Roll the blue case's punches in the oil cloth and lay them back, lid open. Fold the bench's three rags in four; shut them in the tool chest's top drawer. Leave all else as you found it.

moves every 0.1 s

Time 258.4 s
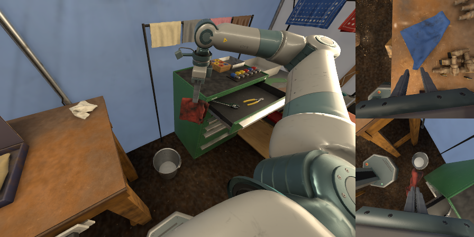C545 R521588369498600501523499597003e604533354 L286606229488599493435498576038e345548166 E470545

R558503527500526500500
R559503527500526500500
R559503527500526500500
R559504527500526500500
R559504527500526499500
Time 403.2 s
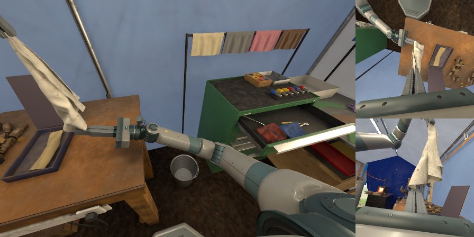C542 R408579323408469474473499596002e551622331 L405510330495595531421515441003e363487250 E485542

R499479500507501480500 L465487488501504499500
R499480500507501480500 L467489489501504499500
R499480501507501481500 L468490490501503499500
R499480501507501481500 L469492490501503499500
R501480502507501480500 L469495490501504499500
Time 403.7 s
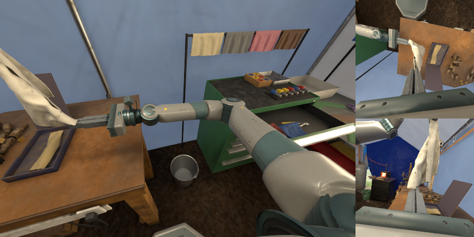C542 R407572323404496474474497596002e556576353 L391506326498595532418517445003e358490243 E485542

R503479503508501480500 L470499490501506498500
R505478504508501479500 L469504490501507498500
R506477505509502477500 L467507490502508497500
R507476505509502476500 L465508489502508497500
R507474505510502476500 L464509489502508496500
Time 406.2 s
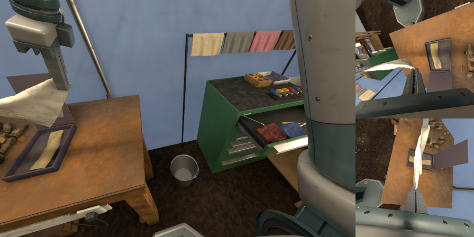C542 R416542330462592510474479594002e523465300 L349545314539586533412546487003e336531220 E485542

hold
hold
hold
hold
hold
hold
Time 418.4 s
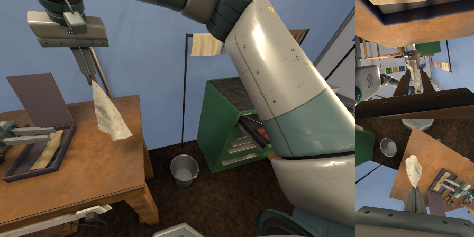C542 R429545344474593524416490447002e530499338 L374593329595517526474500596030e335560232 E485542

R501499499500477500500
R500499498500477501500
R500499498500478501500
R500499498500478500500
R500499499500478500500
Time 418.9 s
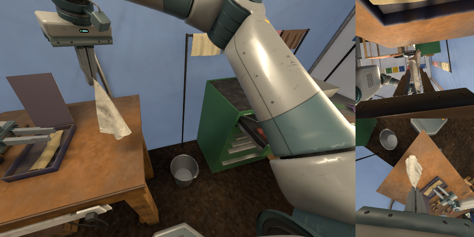C542 R429545344467594514438489423002e532505341 L374593329595517526474500596030e335560232 E485542

R500499499500477500500
R500499499500477500500
R500499499500477500500
R500499499500477500500
R500499498500477500500
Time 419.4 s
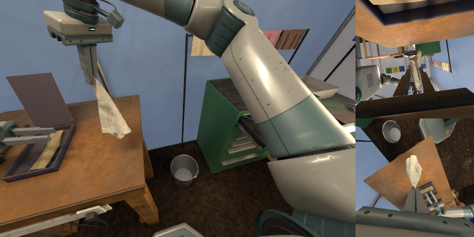C542 R428545344465594503464489407002e532510344 L374593329595517526474500596030e335560232 E485542

R500499498500477501500
R501499498500478501500
R501499499500481501500e494508502
R502499499500485500500
R501499499500490500500
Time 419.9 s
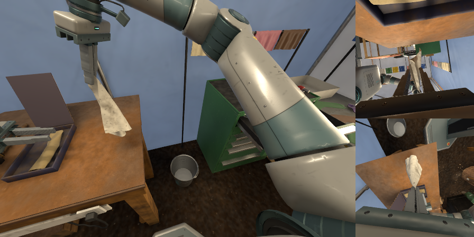C542 R428545344465593494489489401002e531514345 L374593329595517526474500596030e335560232 E485542

hold
hold
hold
R502499499
hold
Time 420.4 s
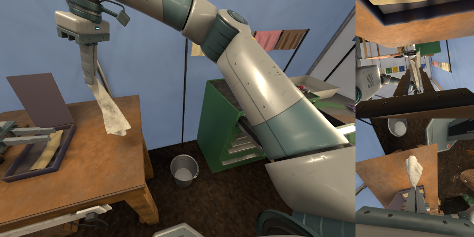C542 R427545344465594493492489401002e530514345 L374593329595517526474500596030e335560232 E485542

hold
hold
hold
hold
hold
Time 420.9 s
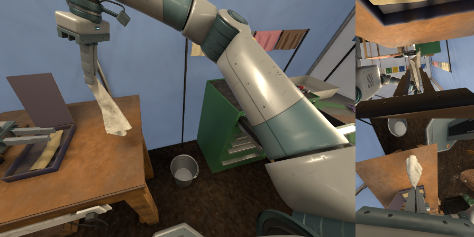C542 R428545344465593493492489401002e530514345 L374593329595517526474500596030e335560232 E485542

hold
hold
hold
hold
hold
hold
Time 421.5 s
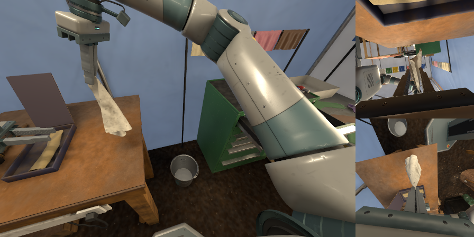C542 R428545344465593493492489401002e530514345 L374593329595517526474500596030e335560232 E485542

L510497498499499500496
L519495496498497500500
L533492494496495500500
L544489492495493499500
L552488492494492499500
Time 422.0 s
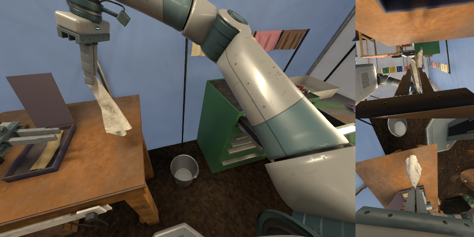C542 R428545344465593492492489401002e530514345 L384591328594518530469504595026e334559226 E485542

L554487491493491498500
L555487492493491498500
L556487492493491498500
L556488493493491498500
L555490495494492498500
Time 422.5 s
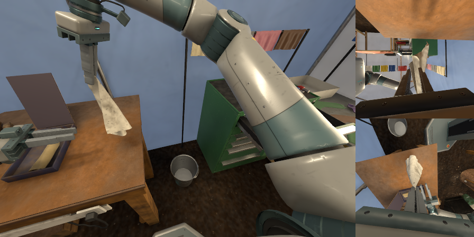C542 R427545344465593492492489401002e530514345 L405587325590519539458514590026e334557216 E485542

L555495501495494499500
L553499507497496499500e500500517
L546502511e500501523
L536503511e501501525
L523503508499499500500
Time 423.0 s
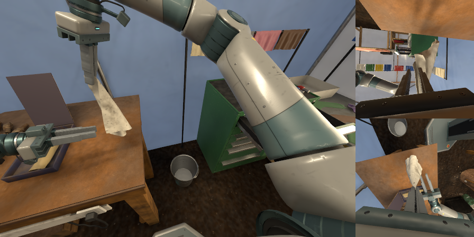C542 R427545344465593493492489401002e530514345 L421587328588519543454518587026e334557220 E485542

hold
hold
hold
hold
hold
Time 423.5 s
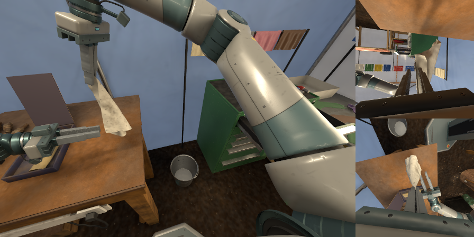C542 R427545344465593493492489401002e530514345 L424588329588520543454518587026e334557222 E485542

hold
hold
hold
hold
hold
hold
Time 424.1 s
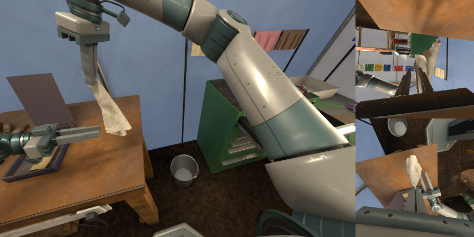C542 R427545344465593493492489401002e530514345 L424588329588520543454518587026e334557222 E485542

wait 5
L505499500
L508500502
L513500505
L517501508501500500500
L519501509
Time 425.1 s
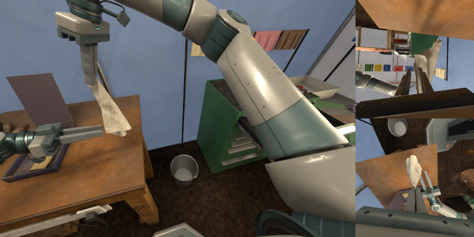C542 R427545344465594493492489401002e530514345 L427588331588520543454518587026e334558225 E485542

L520502509
L518501507
L515501505
L510500503
hold
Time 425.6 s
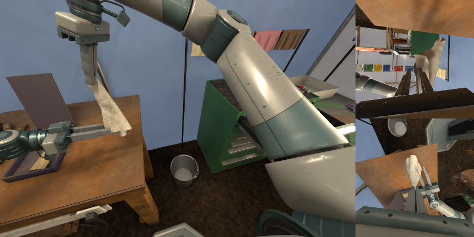C542 R427545344465593493492489401002e530514345 L432589334588519543454518587026e335559230 E485542

hold
hold
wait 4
L501499499500500500474
hold
hold
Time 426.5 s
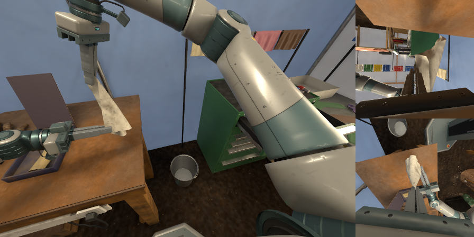C542 R427545344465593493492489401002e530514345 L433589334588519543454518587002e335559231 E485542

hold
hold
hold
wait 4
R502499498500503500500 L499499498500501501500
R502499497500507499500 L496498497499502502500
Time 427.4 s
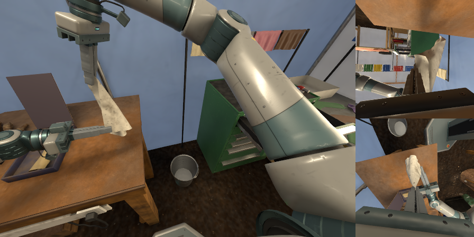C542 R427545344465593493492489401002e530514345 L433589334588519543454518587002e335559231 E485542

R502499496500513499500 L492497495498504504500
R503500496500517498500 L489496493497506506500
R503500495499520498500 L486495492497507507500
R503500496499521498500 L485495491497507507500
R503500495499522498500e498494496 L484495491497508507500e500486503
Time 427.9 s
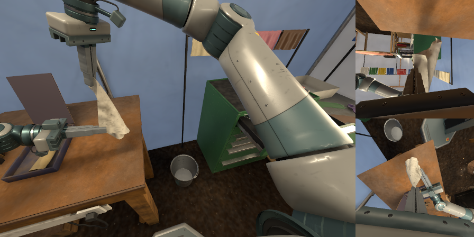C542 R428546342467594499471489405002e530511344 L428588332589526536459517589002e334556230 E485542

R503500495499522497500e496489493 L484495491497508507500
R503500495499523497500e495485491 L484495491497508508500
R503500495499523497500e495485491 L484495491497507508500
R503500494499523498500e494487492 L485495491497507508500
R504500494499522498500e494489492 L484495491497507508500
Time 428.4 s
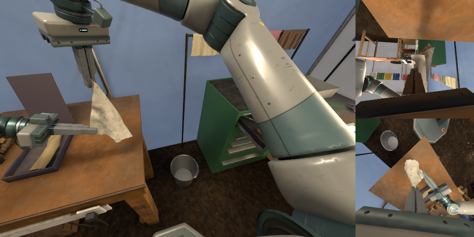C542 R428546341471595507443489418002e529506341 L421586329589536526466517592002e334550230 E485542

R504501495498522498500 L485494491498506509500
R504502496498522498500 L485493492499505510500
R503502496498523498500 L486493492500504511500
R504503495498523499500 L485493492500503511500
R504503495498523499500 L485492493501502512500
